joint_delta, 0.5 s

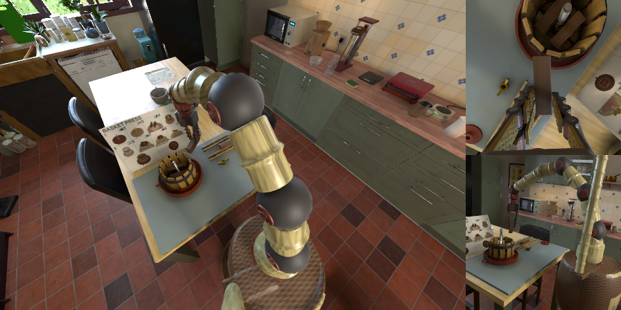R joints -16 23 18 81 -1 58 -124, 652 182 246, 1 -1 -100, 63 78 0, 27. Torso joints 356. Base. Camera 47 171 911, 53 -19 -82, -33 -94 0

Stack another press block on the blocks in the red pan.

R418477510525503489241474 B500500500
